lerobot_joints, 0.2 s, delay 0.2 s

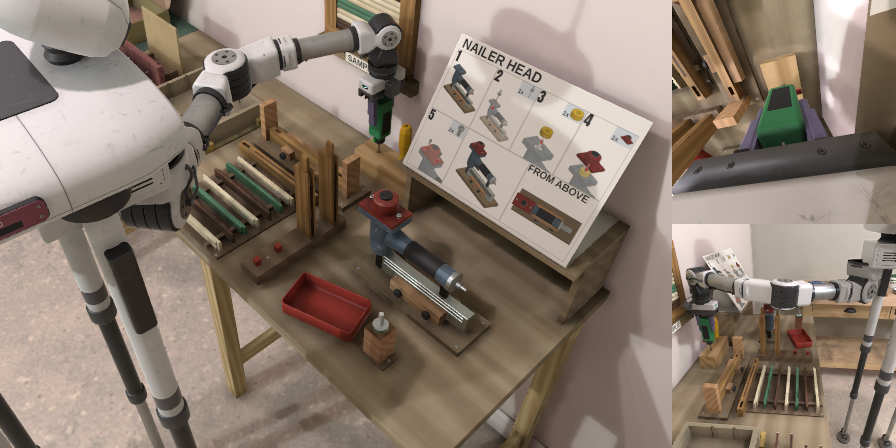R joints -43 94 88 64 87 93 65, 874 121 182, 0 -2 -100, 100 6 0, 42. Torso joints 676. Base. Camera -31 -832 1110, 44 55 -70, 78 -62 0
{"j1.pos": -43.4, "j2.pos": 93.9, "j3.pos": 88.0, "j4.pos": 64.3, "j5.pos": 86.6, "j6.pos": 92.9, "j7.pos": 65.3, "grip.pos": 38, "t1.pos": 676.0, "forward.pos": 0.0, "left.pos": 0.0, "turn_left.pos": 0.0}

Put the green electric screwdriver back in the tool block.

{"j1.pos": -43.5, "j2.pos": 93.3, "j3.pos": 88.4, "j4.pos": 64.7, "j5.pos": 87.1, "j6.pos": 92.2, "j7.pos": 65.1, "grip.pos": 29, "t1.pos": 676.1, "forward.pos": -0.2, "left.pos": -0.1, "turn_left.pos": 0.0}
